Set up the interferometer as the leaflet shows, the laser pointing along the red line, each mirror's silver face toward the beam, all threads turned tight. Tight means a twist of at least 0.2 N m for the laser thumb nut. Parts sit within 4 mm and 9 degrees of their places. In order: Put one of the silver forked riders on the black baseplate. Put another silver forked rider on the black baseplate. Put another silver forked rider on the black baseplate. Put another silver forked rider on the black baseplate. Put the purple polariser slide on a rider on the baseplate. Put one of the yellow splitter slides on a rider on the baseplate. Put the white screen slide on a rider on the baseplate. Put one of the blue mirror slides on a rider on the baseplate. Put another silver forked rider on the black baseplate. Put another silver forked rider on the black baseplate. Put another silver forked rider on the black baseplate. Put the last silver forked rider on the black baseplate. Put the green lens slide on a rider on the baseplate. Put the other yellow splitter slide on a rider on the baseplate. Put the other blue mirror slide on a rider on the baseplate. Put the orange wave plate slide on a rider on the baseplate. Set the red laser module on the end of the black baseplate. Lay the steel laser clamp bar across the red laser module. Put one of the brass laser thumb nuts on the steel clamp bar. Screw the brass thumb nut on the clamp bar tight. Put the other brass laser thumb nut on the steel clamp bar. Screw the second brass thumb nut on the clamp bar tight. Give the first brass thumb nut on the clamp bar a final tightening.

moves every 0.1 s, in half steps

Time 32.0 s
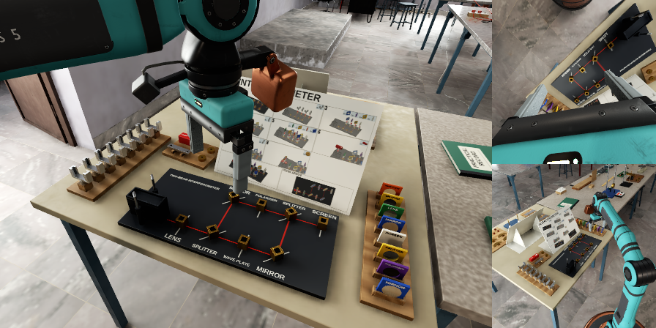C538 R494574334500600500438500579110

R498498500
B504499506
B515495520
B530491538
B542487553
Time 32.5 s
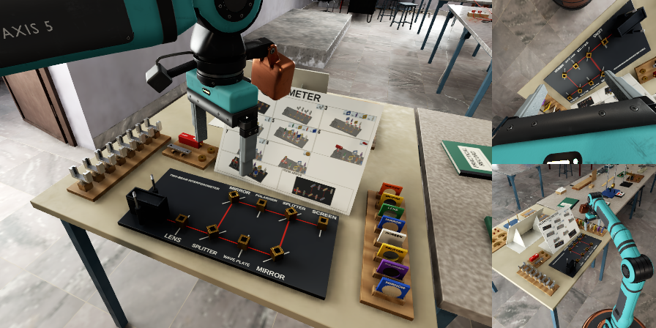C538 R496574347500600500433500574110

B548486562
B547486562
B541488554
B529491539
B515496520
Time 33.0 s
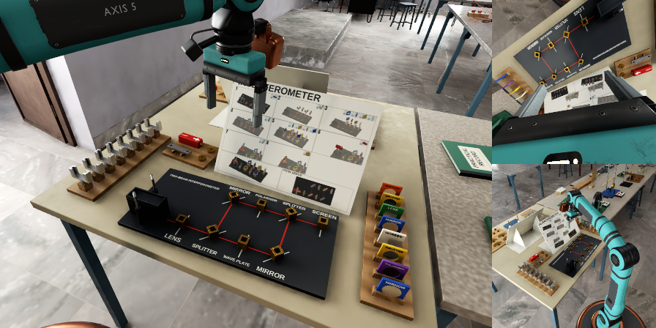C538 R498575380499600499421500561110

hold
hold
hold
hold
hold
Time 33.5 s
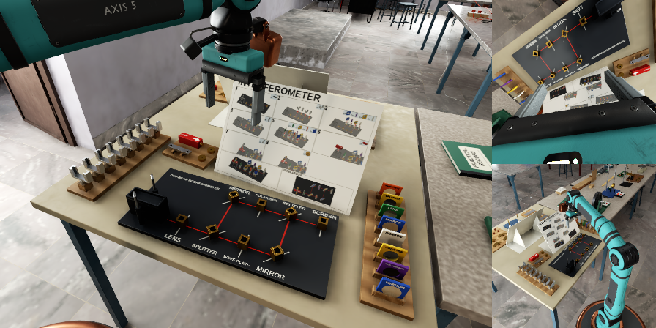C538 R498575380500600500421500561110

hold
R475508503500500500470
R449518508500498500500
R415532515500496500500
R392540519500494500500
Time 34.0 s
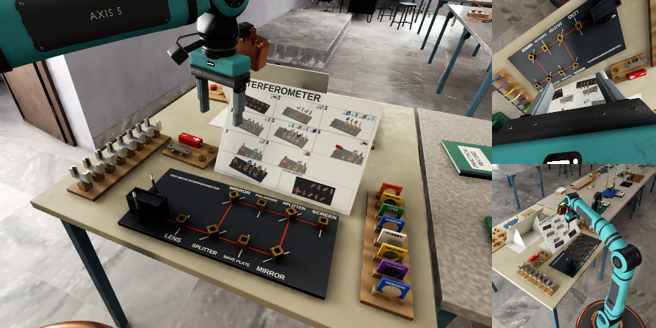C538 R490578382500600499420500560080

R377548522500494500500
R371552520500492500500
R371552520502492500500
R371552522502490500500
R369552522502490500500
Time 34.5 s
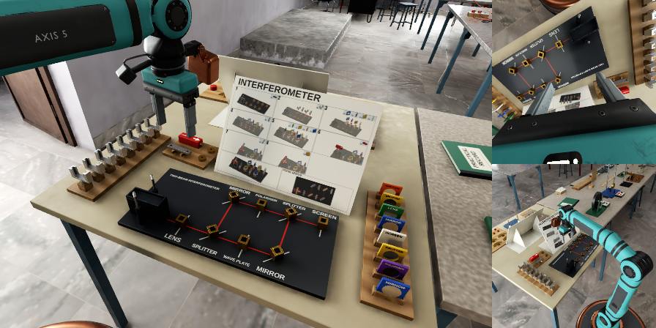C538 R464589386500600499416501555080

R369552522502490500500
R369552522502490500500
R371552522502490500500
R371552522502490500500
R371552522502490502500
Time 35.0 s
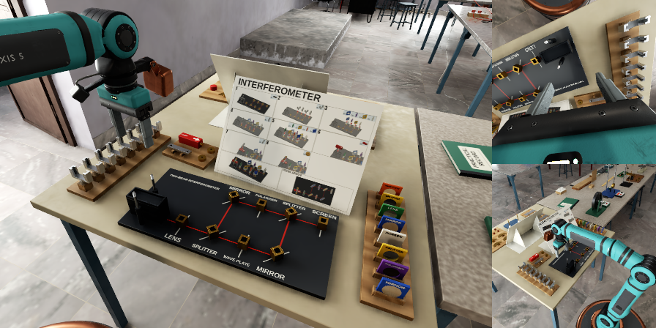C538 R438600391501600500413501549080

R369552522502490502500
R369552522502490502500
R371556522500492502500
R373558523500492502500
R375562521502492502500
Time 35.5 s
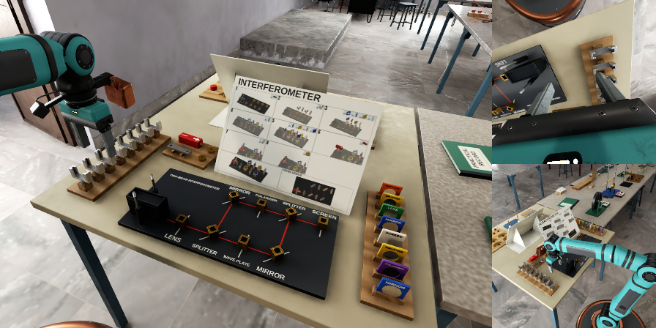C538 R412612395501600499410501543080

R381564520502492500500
R401566516
R426564513
R456556507502498502500
R479540502
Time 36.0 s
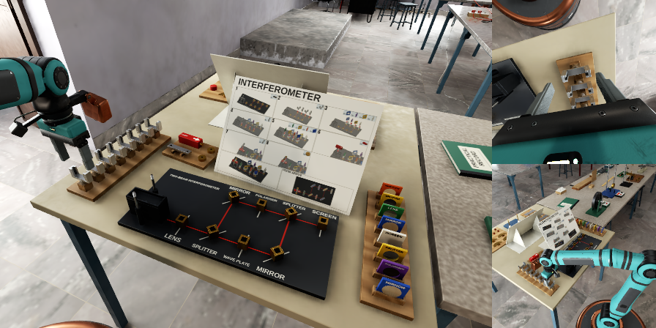C538 R395625398501600500408501540080

R494524499
hold
hold
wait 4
R498496498
hold
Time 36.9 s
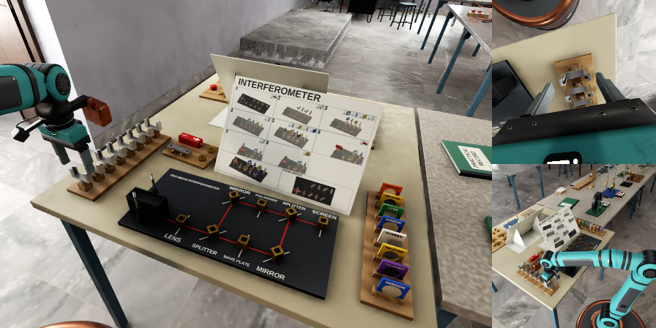C538 R394627398500600500408500540080

hold
R498512500
R498530502
R498546502
R498552500
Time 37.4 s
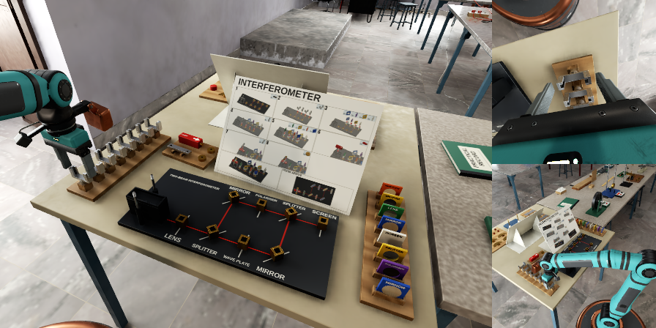C538 R394632398500600500408500540080

R500544498500500500500
R500532498
hold
hold
R498500498
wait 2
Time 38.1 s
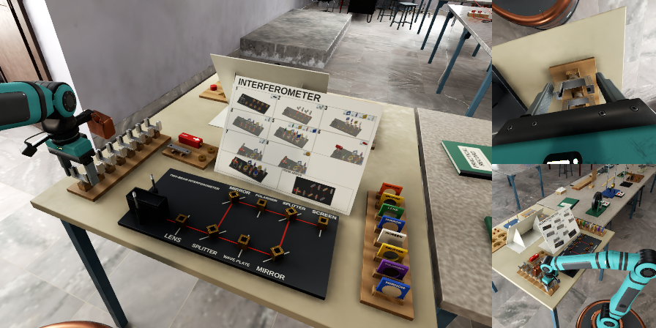C538 R394637398500600500408500540080

R500498498500500500460
R500498498500500500460
R500498498500500500460
R500498498500500500460
R498498498500500500490
R498498500500500500490
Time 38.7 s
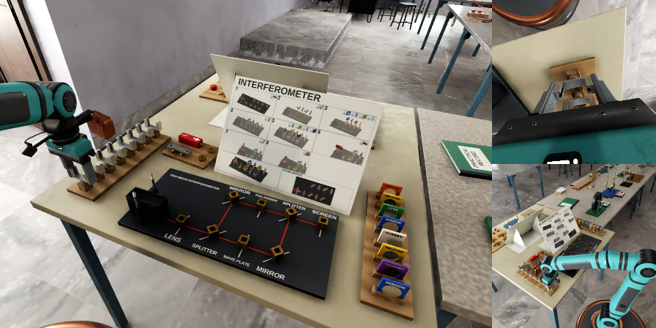C538 R394638398500600500408500540061

R498492500500500500490
R500482498
R500466498
R500450498
R517440497500498500500
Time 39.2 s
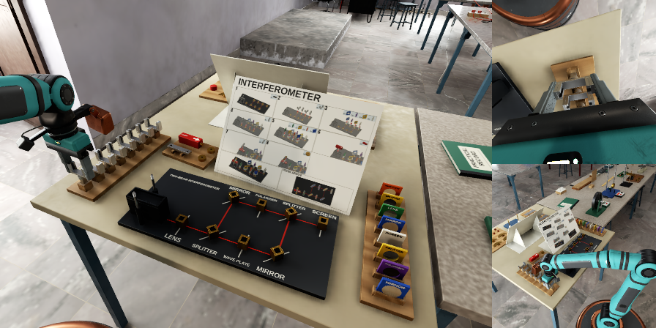C538 R394632398500600500408500540061

R546436495500496500500
R583444495500490500500
R614458493500486500500
R634472495500482500500
R644482493500480498500
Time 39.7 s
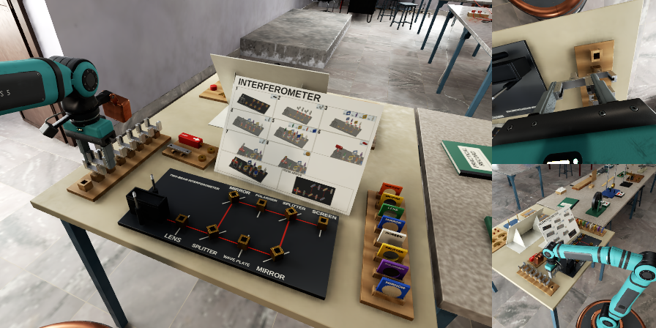C538 R413623398499600500405499532061

R646488494500478498500
R649492492499476496500
R647496490498476498500
R647496490498474498500
R648496486500472498500
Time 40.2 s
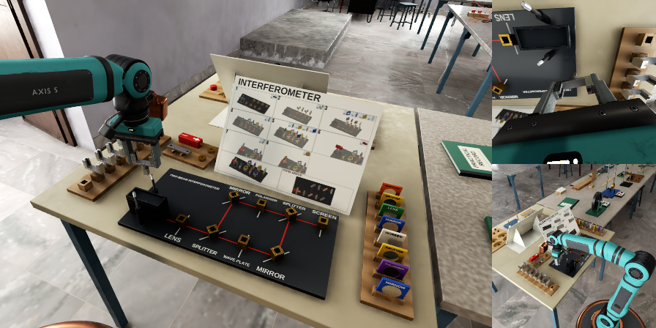C538 R443622397499600500401499516061

R648496484500472498500
R647496479500470498500
R646496477498470498500
R645496473498470498500
R645496469498472498500
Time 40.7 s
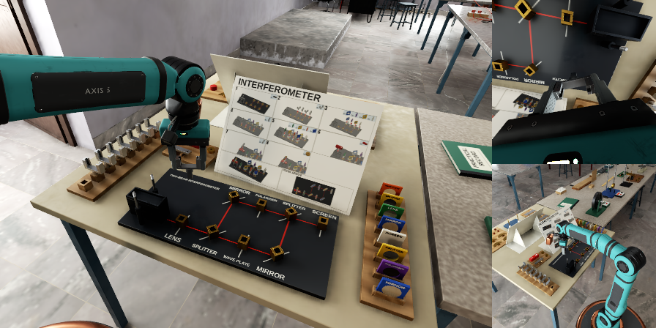C538 R473621393499600500400499495061

R644496464500472498500
R645496463500472498500
R643496458498472498500
R642496456498474498500
R640496453498474498500
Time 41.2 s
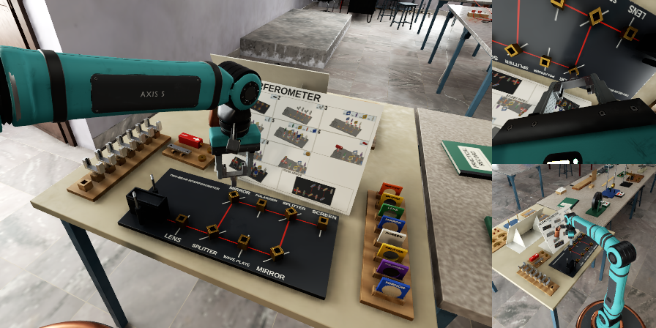C538 R502621386499600500403499476061

R640500453500476498500
R638502453498478498500
R638508455498480498500
R625518458498482498500
R605530467500486498500
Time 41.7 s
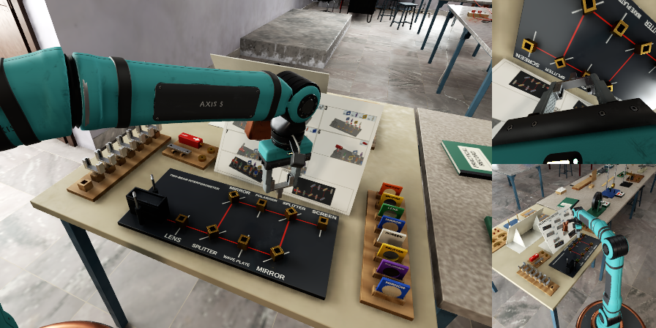C538 R529622377499600500407499462061

R572538476
R540538486498496498500
R513528495
hold
hold
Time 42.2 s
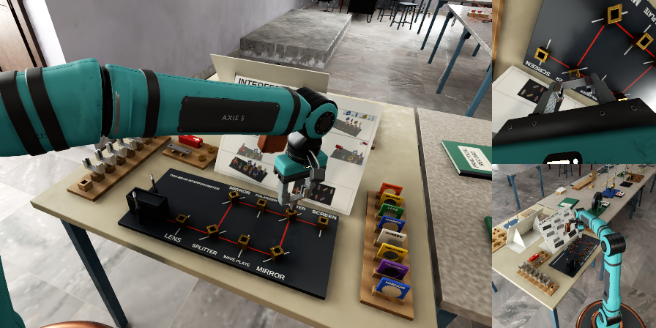C538 R537629375500600499409500460061

R498498500
hold
hold
hold
hold
R496496501
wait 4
R496504501502500500500
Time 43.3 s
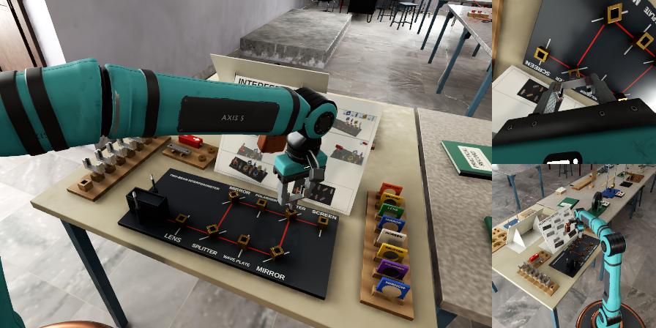C538 R536629375500600500409500460061

R495510503
R495514503
R496516501
R496520499500498500500
R496524499
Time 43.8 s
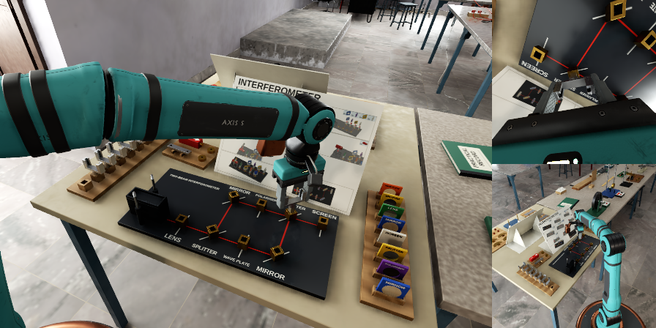C538 R536632375500600500409500459061

R498528500
R496528499
R496518499
hold
hold
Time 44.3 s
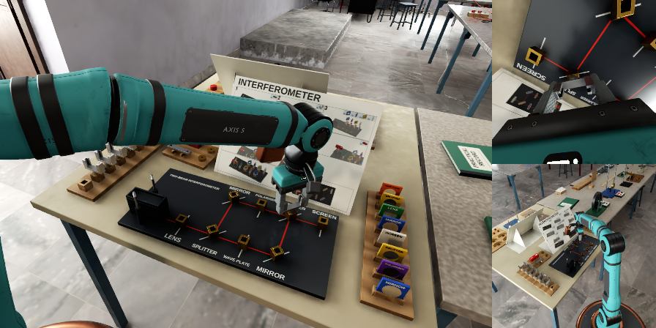C538 R536637375500600500409500459061

hold
R496498499500500502519
hold
R498498500
hold
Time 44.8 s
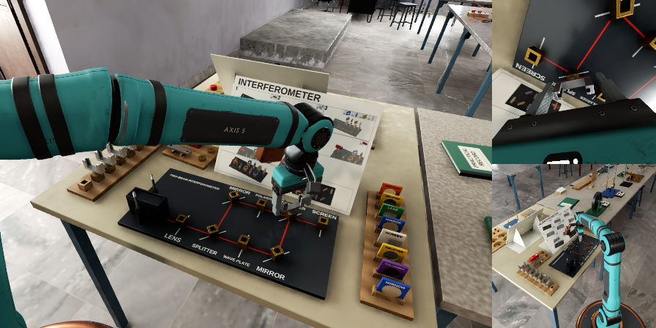C538 R536637375499600500409500459080

R498490500
R498476500
R498456500
R498434500
R483424505500502498500
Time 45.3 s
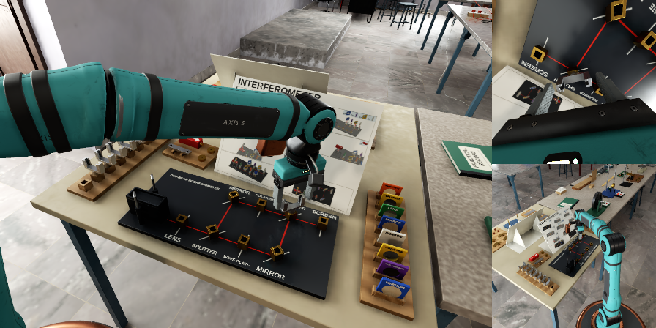C538 R536630375499600500409500459080

R453424511500506500500
R418438520500510500500
R388456526500514500500
R371472532500518500500
R362482535500520500500
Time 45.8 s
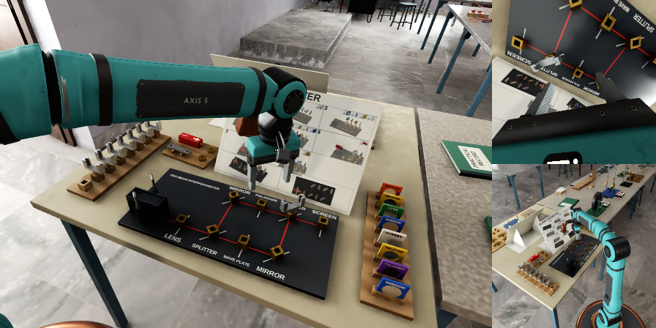C538 R518620380500600500406500467080

R360488534500522500500
R360492534500524500500
R358494534502526500500
R358496534502526502500
R358496534502526502500
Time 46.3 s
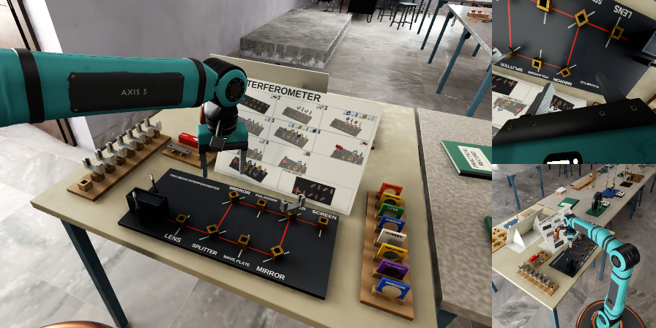C538 R490619386500600500401500484080

R360496534502528502500
R360496534500528500500
R360496534500530500500
R358496534502530502500
R358496534502530502500
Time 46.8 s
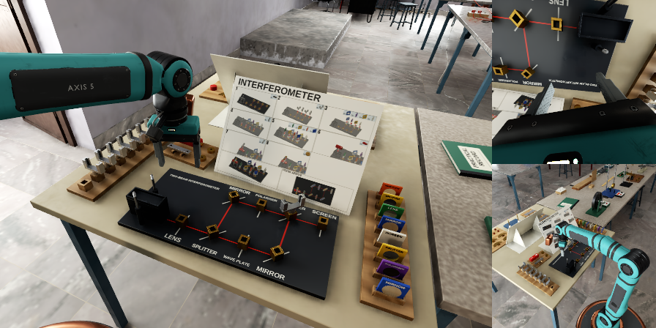C538 R461618393501600500400501504080

R358496534502528502500
R360496534502528502500
R360496534502526502500
R360496534502526502500
R358496534500524502500
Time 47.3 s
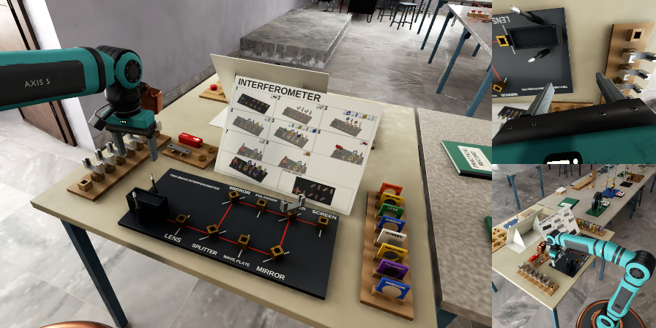C538 R433618400501600500403501523080

R358498534500524502500
R360504534500522502500
R362510535502520502500
R373518531502518502500
R395530525502514502500
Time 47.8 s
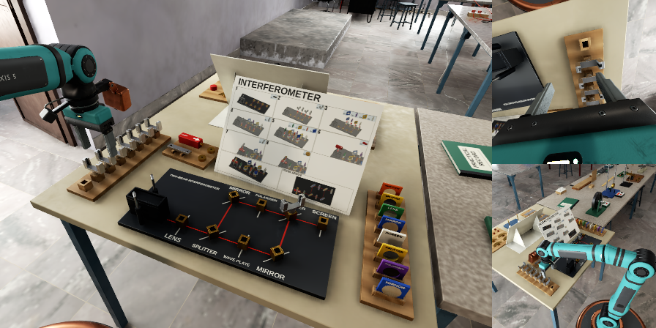C538 R405620407501600500407501537080

R427536518
R459536510
R483528505
hold
hold
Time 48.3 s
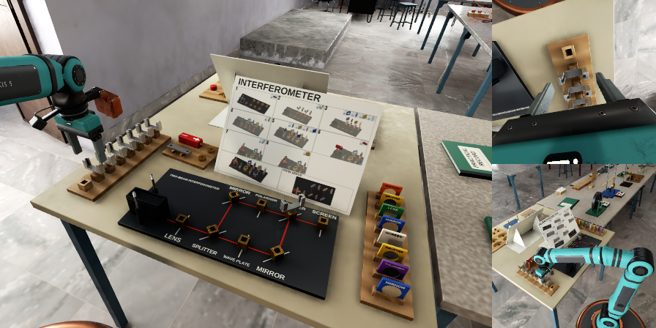C538 R398626409500600500408500539080

hold
R500498498
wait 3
R501498496
hold
hold
R501514496500502500500
R501532494
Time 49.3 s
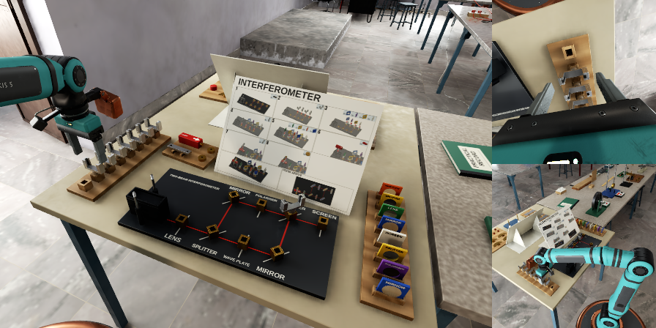C538 R399627408500600500408500540080

R501548494
R501554496
R500546498
R498534498
R498518498
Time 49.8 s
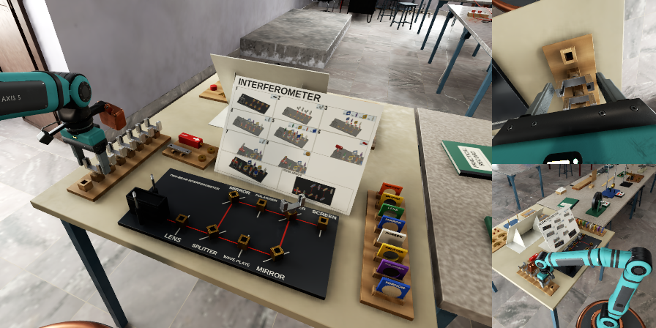C538 R399636408500600500408500540080

hold
R500500498
hold
hold
R500498498500500500460
R500498498500500500460
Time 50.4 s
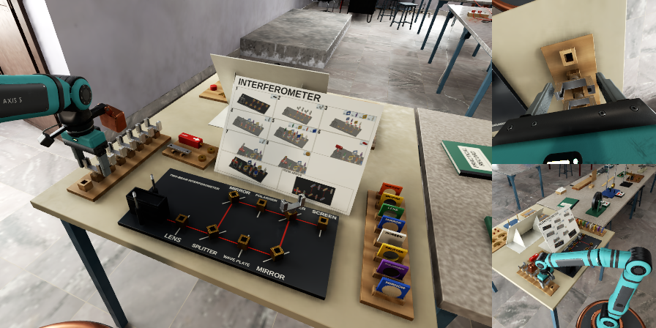C538 R399637408500600500408500540077

R500498498500500500460
R500498498500500500490
R500492498500500500490
R500482498500500498490
R498466498
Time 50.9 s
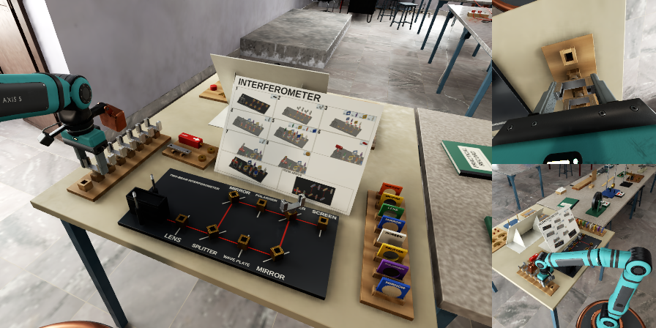C538 R399636408500600500408500540061

R498450498
R516440493500504500500
R548436487500512500500
R584442479500522502500
R614456473500532500500
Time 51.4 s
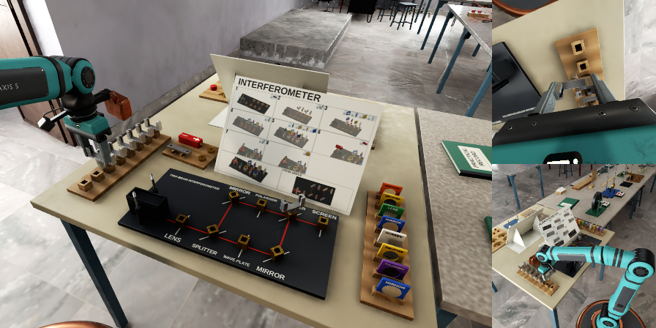C538 R407625406499600500412500547061

R631472468500540500500
R638482467500546498500
R638488465500548498500
R634492466498550498500
R629494468498550498500
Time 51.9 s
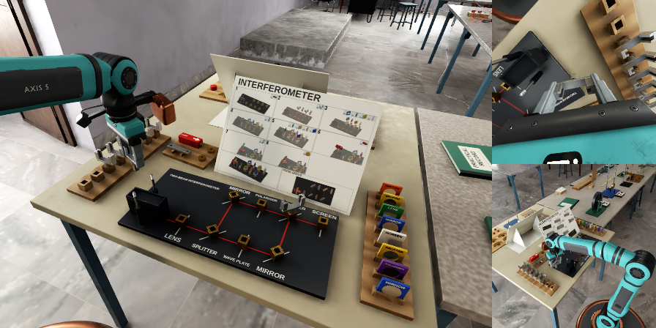C538 R434622400499600500432499573061

R623496470498552498500
R620496472498552498500
R616496471500552498500
R616498471500550498500
R616496471500550498500
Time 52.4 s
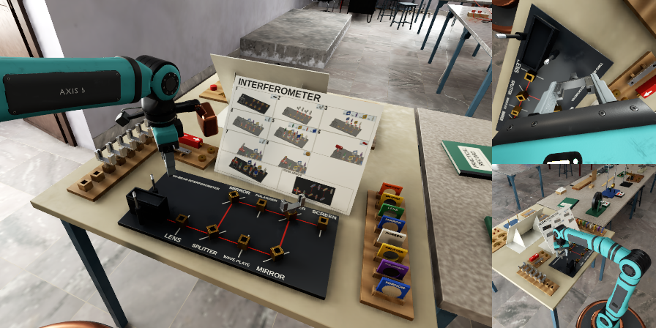C538 R458621395499600501462499592061

R616496473498550498500
R616496473498550498500
R618496471498550498500
R623496470498550498500
R629498469498552500500
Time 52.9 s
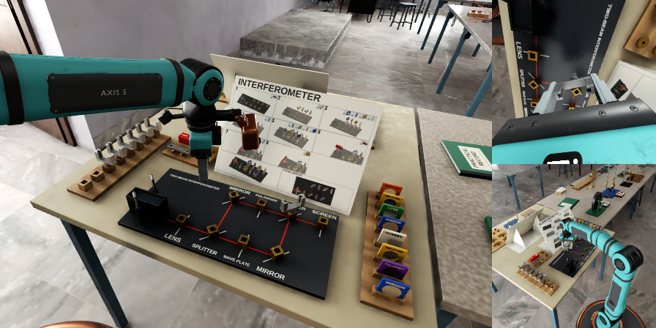C538 R482621390500600500497500600061

R635498469500550500500
R639502468500548500500
R642508466500546498500
R629518468498540498500
R610530474498532498500
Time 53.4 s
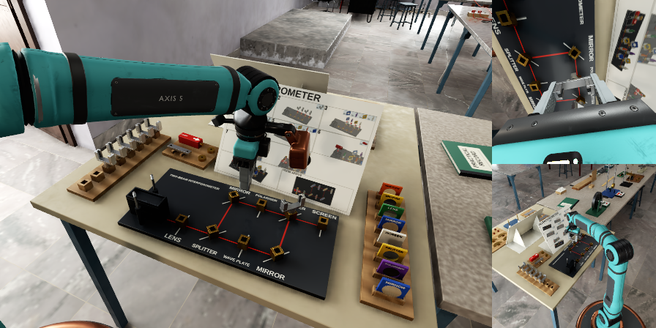C538 R510623384499600501529500596061

R575538481498522498500
R541536490
R515528497
hold
R498506500
